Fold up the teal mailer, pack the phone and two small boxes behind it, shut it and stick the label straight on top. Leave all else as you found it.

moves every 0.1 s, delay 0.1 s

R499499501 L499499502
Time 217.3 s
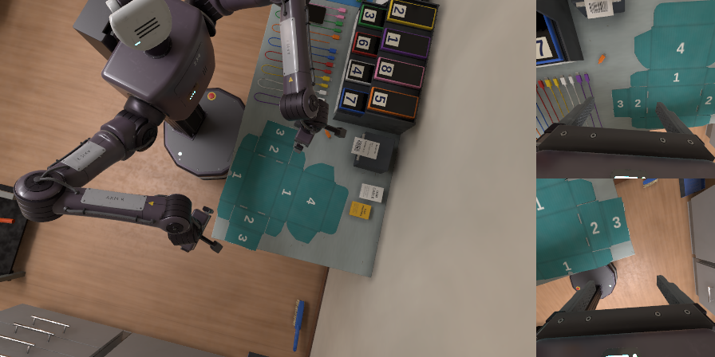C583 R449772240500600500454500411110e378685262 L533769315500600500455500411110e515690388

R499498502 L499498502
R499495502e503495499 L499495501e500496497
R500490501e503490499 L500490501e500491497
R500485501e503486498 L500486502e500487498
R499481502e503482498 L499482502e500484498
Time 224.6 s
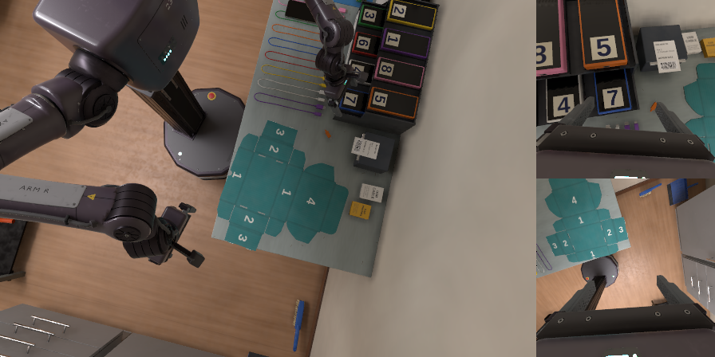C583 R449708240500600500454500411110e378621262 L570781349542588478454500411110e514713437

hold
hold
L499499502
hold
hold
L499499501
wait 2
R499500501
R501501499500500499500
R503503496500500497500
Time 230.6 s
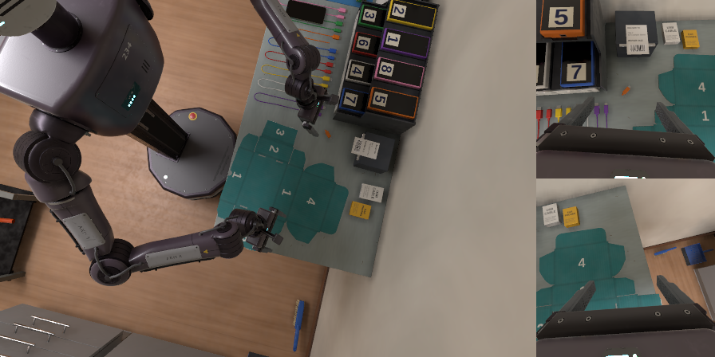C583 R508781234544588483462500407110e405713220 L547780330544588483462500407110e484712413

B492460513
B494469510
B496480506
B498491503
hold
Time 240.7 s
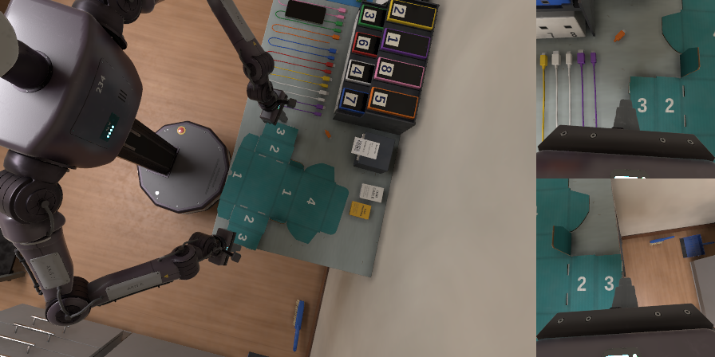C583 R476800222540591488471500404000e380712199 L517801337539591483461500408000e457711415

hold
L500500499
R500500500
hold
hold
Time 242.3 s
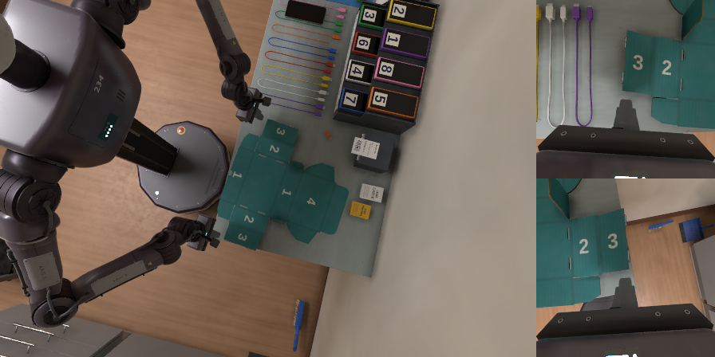C583 R457805235534593488466500406000e373712199 L495805339534593487466500406000e450711419

R508516518500500501500 L495515481
R504511512 L494512488
R502505510 L495506492
R502501508 L496501493
R502500507 L497501493
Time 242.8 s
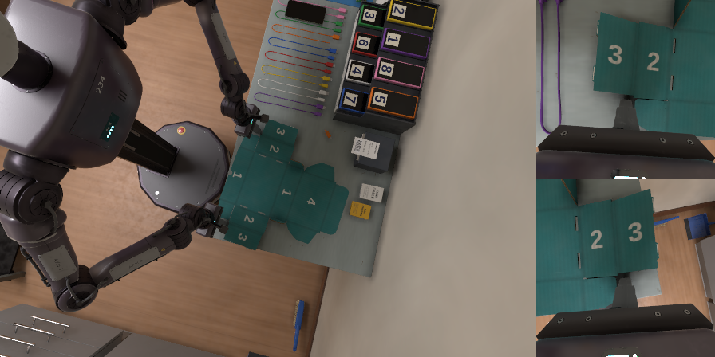C583 R461813244532594488466500406000e379720205 L492813329533594489466500406000e452719411

R502499506 L498500493
R502496504 L498496493
R502490504 L498491492
R502485507 L496485492
R501482509e502499499 L494481491
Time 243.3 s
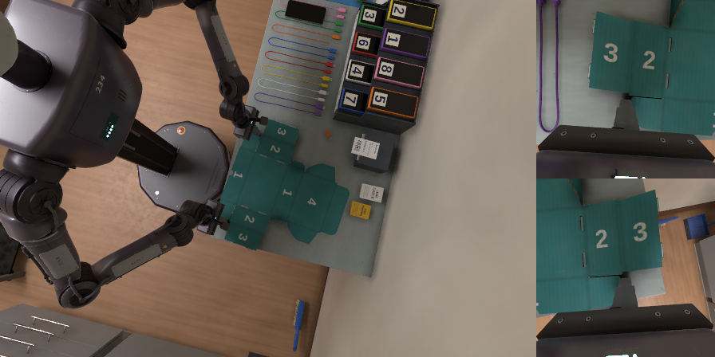C583 R462811245532594487466498406000e379721206 L492811328533594490467502406000e452720410

R502479513e503500501 L494479489
R504478516e504504505 L493479486
R505481520 L492480481
R507485523502499500500 L491484478498500501500
R508491527504499499500 L490491474496501502500e502510485
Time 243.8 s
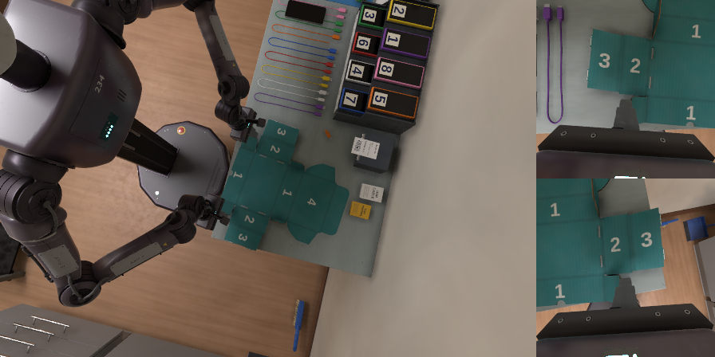C583 R464800251532594487466499406000e381722208 L490800322533594489466501406000e451722408

R510497530506499498500 L489497472494501502500
R510506530507499498500 L490504473493501502500
R509512527507499497500 L491511475493501502500
R507516522507498497500 L492516478493501502500
R505520519507498497500 L492520482493501503500
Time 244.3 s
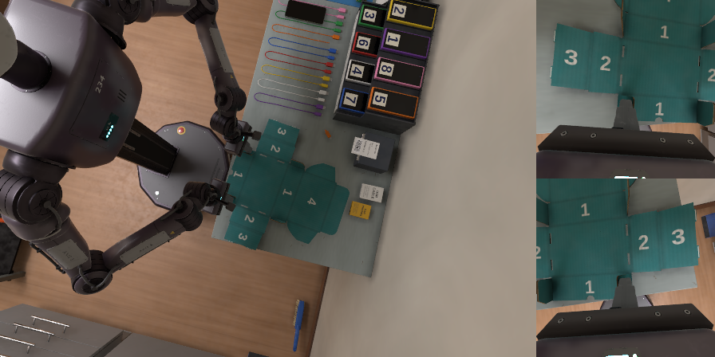C583 R469801266535594497468509406000e385727214 L485801307529593479465490407000e452726401

R504522514507499497500e506501501 L494522487493502503500
R502519508506499498500e504500500 L496519492494502502500
R499502500501500500500 L499502500499500500500
R496484494496501501500 L501484507504499498500
R493476485493501502500 L504476516507499497500e504495504
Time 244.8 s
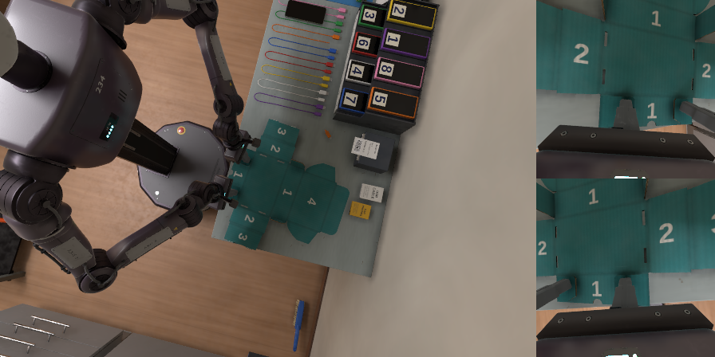C583 R471809271538592507470519407000e387728214 L483809301525592470464480409000e451727399

R490476477491501503500 L507476524509498497500
R487484467490502503500 L512484534510498496500
R486492462490501503500 L513493540509498496500
R493493475493492501500 L505496527504499497500
R502490494496482499500e505486486 L495496509499500498500
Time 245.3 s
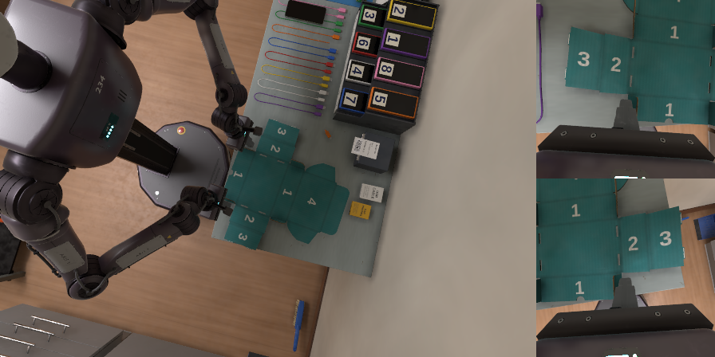C583 R466799257533594491467502406000e382725210 L488800316532594486466497406000e452724405

R507488503497476498500 L489494502495501498500
R510488506497473497500 L486493501493501497500
R512489510498471497500 L484493501493501497500
R513492513499471497500 L483493500492501497500
R517497517499471498500 L485494496493501497500
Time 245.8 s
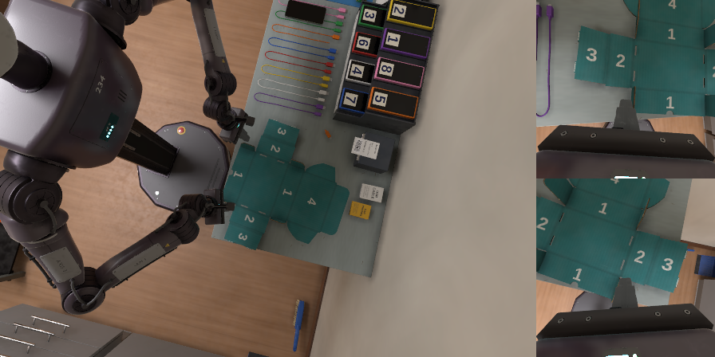C583 R470794258539592502512497401000e385718203 L482797319536591478464491407000e451717414

R521501523499471499500 L488497492495501497500
R524504526500472499500 L493500491497500499500
R524507527500472499500 L497501491
R523511528500471500500e539502517
R521515528500471502500
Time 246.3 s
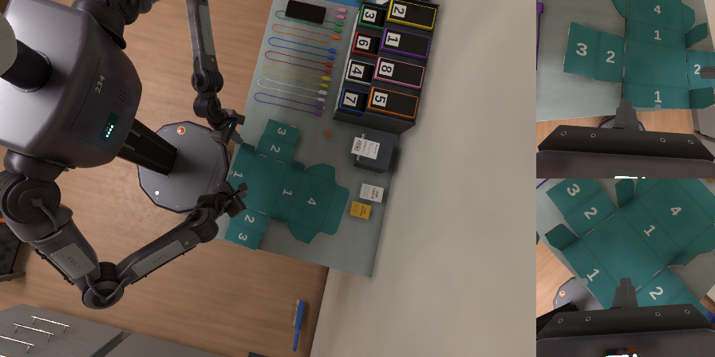C583 R482795270535591522562495422000e399719208 L477796315538587470463484408000e450716416

R518521526500473503500
R514526524500475504500
R510522518499480503500 L498499500
R506514511499487502500
R502507504500494501500
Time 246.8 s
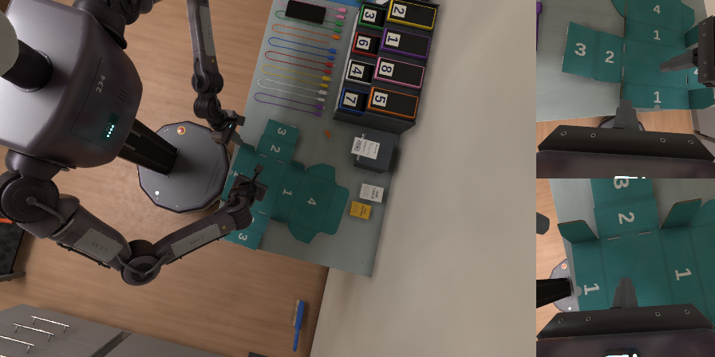C583 R492807284516593534592499461000e420719222 L477796315538587470463484408000e450716416

hold
hold
hold
hold
hold
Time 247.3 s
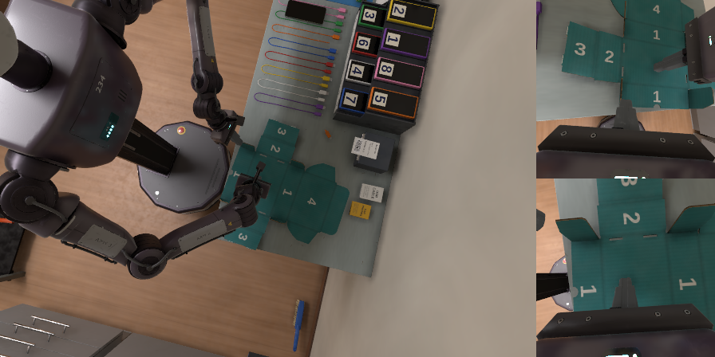C583 R493809285513593535594500466000e423719225 L477795315538587470463484408000e450716416

L499500500
hold
L498500500
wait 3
R500506501 L502502502
R500513501 L506505504500501499500
R499513500 L505505503
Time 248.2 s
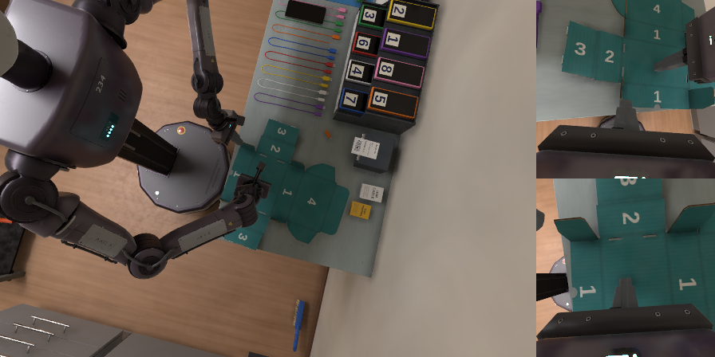C583 R493810285513593535594500466000e423719225 L477796315538587470463484408000e450716416

R499508500 L502503500e504500498
R499508500 L502503498
L504504498
L506500495
L509497493
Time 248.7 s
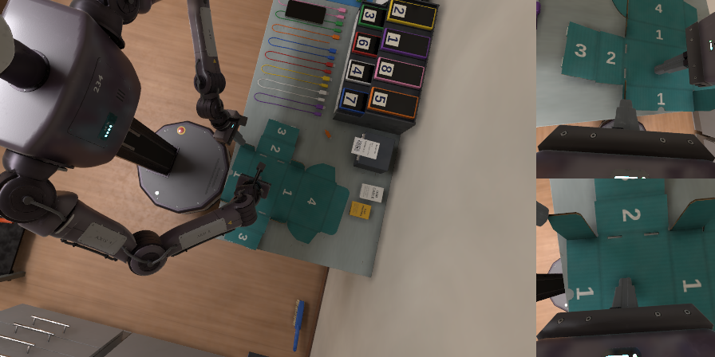C583 R493812285513593535594500466000e424720227 L479798315538587469462485409000e451716415

L514496492
R499508500 L517496493
L521497493
L524499493
L525501493
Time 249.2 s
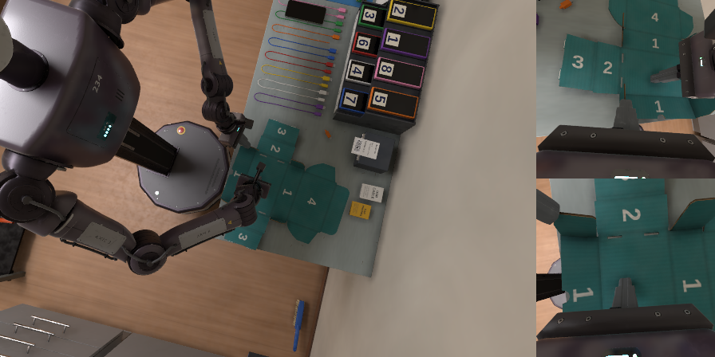C583 R493812285513593535594500466000e424720227 L485795311538587469462484409000e452718412

L525503493
L525507493e509504487
L523511493
L521515494
L517514495
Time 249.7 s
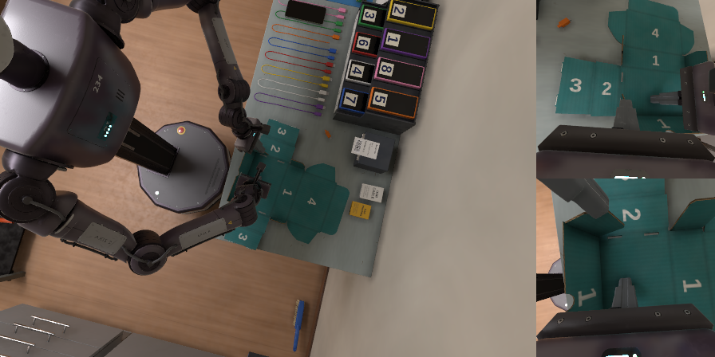C583 R493812285513593536594500466000e424720227 L498795307539587469462484409000e456720406

L513498497501500502500
L512482497501501504500
L526479492501501505500
L539487487502500506500e521501468
L545495485502500506500e525498461
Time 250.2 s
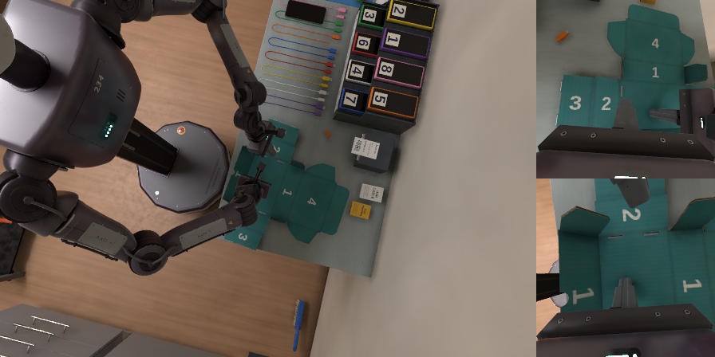C583 R493812285513593535594500466000e424720227 L509792304534589470462484409000e460722399

L546499485502501505500
L546502485502501505500
L543504486502500505500
L529511491501500503500
L513518497501500502500
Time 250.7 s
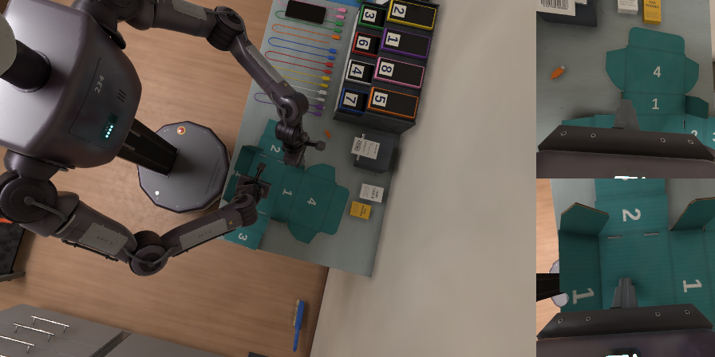C583 R493812285513593536594500466000e424720227 L534792295524593473464483408000e473719376

L504514502
hold
hold
hold
L496504500
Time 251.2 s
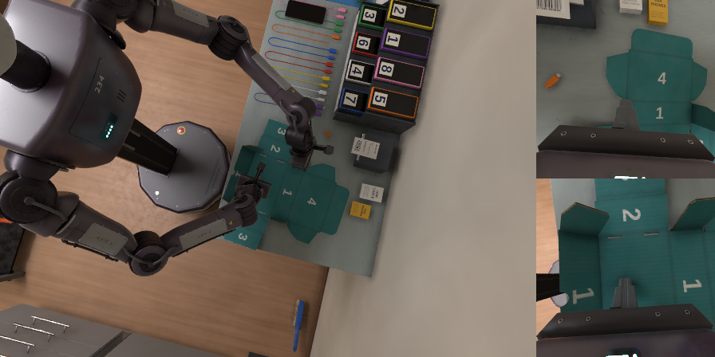C583 R493812285513593536594500466000e424720226 L537797295523594474464483408000e474718371

L493508500
L491505501500500499500
L490499502499500498500
L488495503499500498500
L484494505499500498500
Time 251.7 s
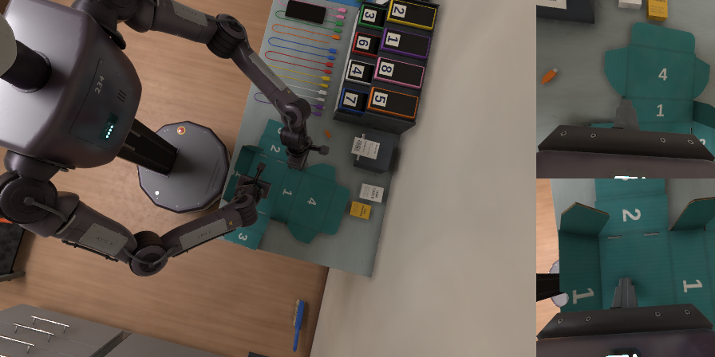C583 R493812285513593536594500466000e424720226 L534798295525593473464484408000e472720374

L481494507499500498500
L478496509499500498500
L476499510499500497500e491502522
L475503510499500497500
L475507510500500497500
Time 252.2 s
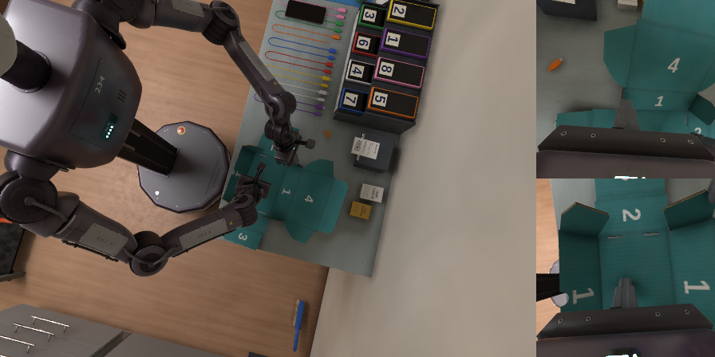C583 R493812285513593536594500466000e424720226 L525794298531590471463483409000e467722386

L475511510500500497500
L478514509499500498500
L481516508500499498500
L488515506500499498500
R499506500499501500510 L493513504
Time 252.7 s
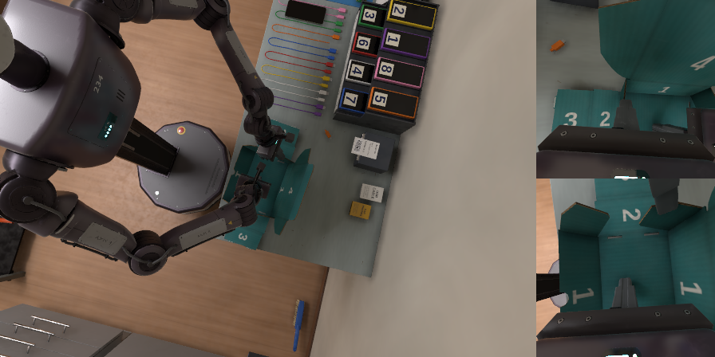C583 R493812285513593536594500466000e424720227 L513797302537588469463484409000e461723396

R497493497497501497509 L498509502
R494477494495501494519
R493460492493502491500
R489454488492503490516
R483460478492502494500
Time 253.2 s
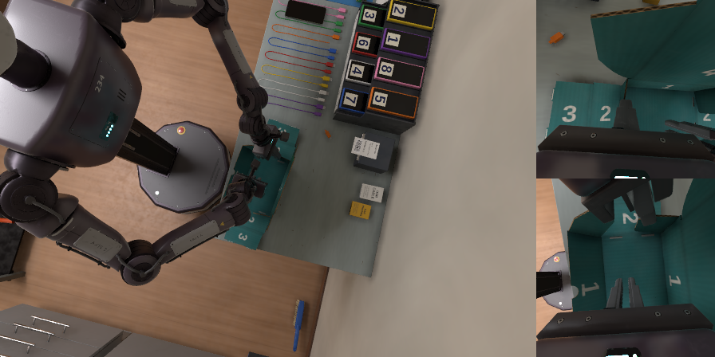C583 R491802283521594528593489464009e418718219 L511799303538587469462484409000e460723398

R477470469492501498500e485483474
R474484462492501503500
R472496459494500507500
R478505466496500507500
R486509477497500505500
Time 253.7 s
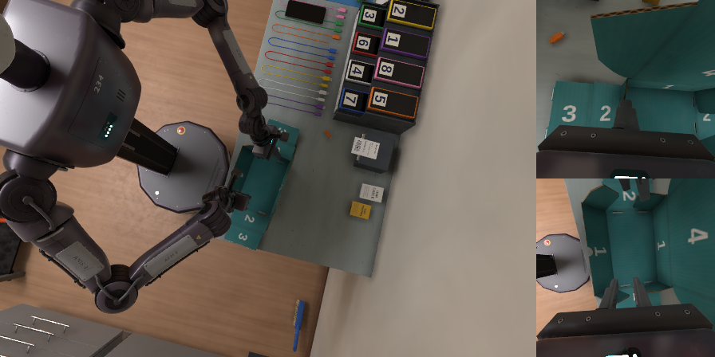C583 R478789266523596514592483465026e409711205 L511799303538587469462484409000e460723397

R493507489
hold
hold
R500500501
R500501500
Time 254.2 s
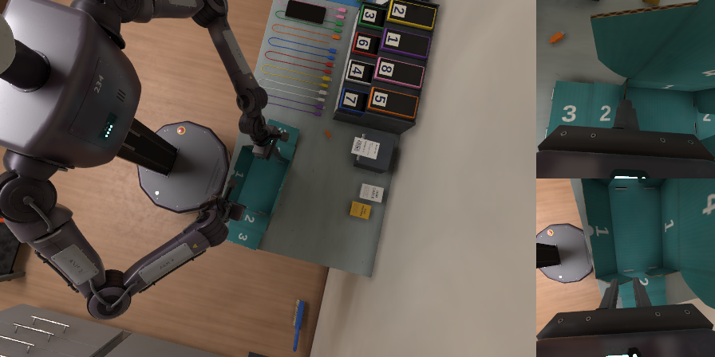C583 R475791259519598512593486465026e406710203 L511799303538587469462484409000e460723397

R499506501
R500511501
R507509498
R514506495499501500500
R517507494499501499500
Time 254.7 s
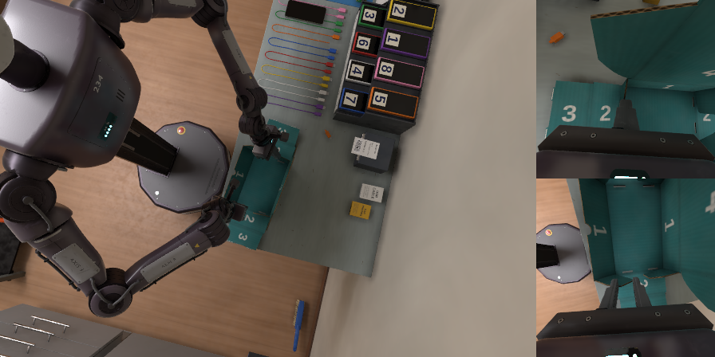C583 R477794259519597511593486465025e407711204 L511800303538587469462484409000e460723397

R517508494
R515509493500500499500
R515511493499500498500
R514515493499500498500
R512517494499500498500 L502504502
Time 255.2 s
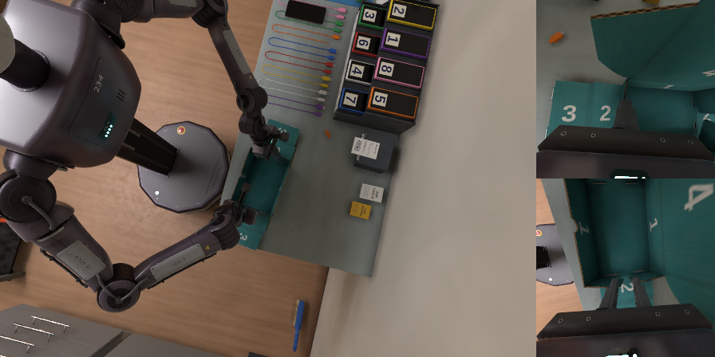C583 R486797256522597510592483464025e411711207 L511800303538587469462484409000e460723397

R505513497 L497498508
L495491517499500501500
R497505500 L504490528497500503500e499486522
L517495538496500505500e501482523
L524498542496500506500
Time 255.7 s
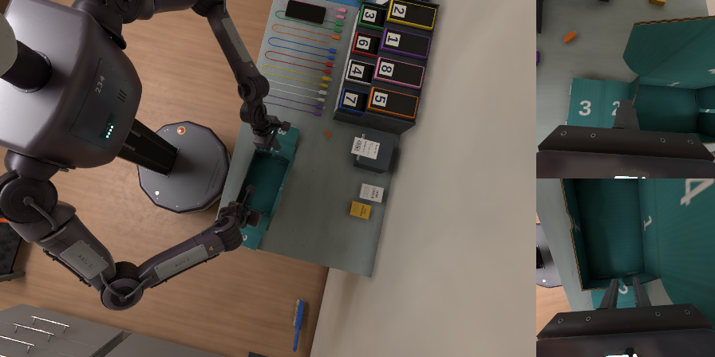C583 R489800254524597510591481464025e412712208 L512797312535588467463481409000e459719404

L525499542496499506500
L524499541496499505500
L523503539496500505500
L517518527495500505500
L509533514494500504500
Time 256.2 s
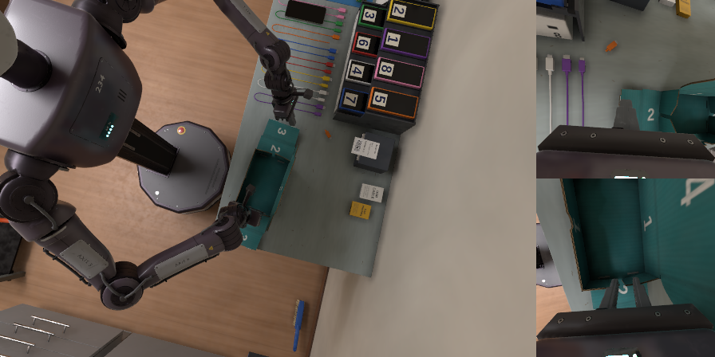C583 R489800254524597509591481464025e412712208 L526798334526588460466470411000e458711413

L502534503495500503500
L499526498497500501500
L498514497
hold
hold
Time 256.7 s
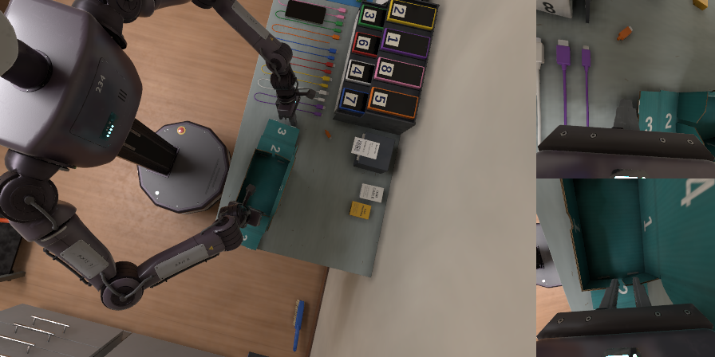C583 R489800254524597510591481464025e412712208 L527812336523586454467462413000e458716408

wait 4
L499499499
hold
hold
L497499494
L495497488499499500500
L494490487493498500500
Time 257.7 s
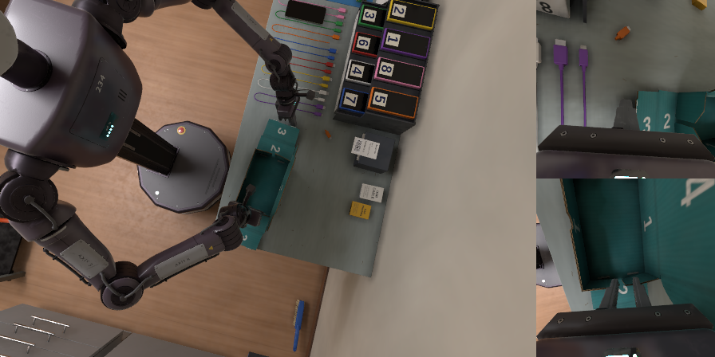C583 R489800254524597509591481464025e412712208 L526811334523586454467462413000e458717408

L494483489488498499500e494497510
L493484486488498498500
L492488484491497498500
L492490482494498498500
L492491481498499498500
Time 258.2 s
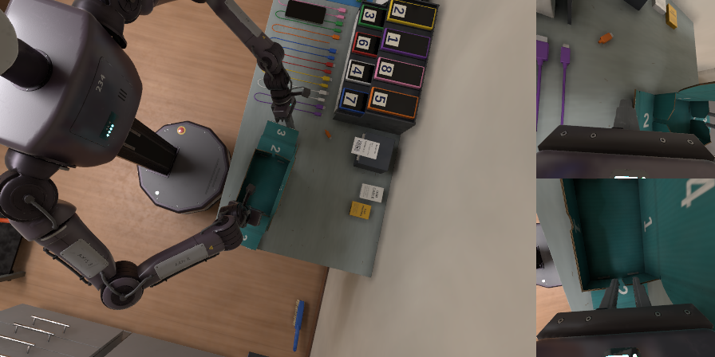C583 R489800255524597509591481464025e412712208 L524804328528576442471449419000e454716412

L491490480
L490487479500499499516
L489485476501500498500
L489485475502500497536
L490488478504499494500
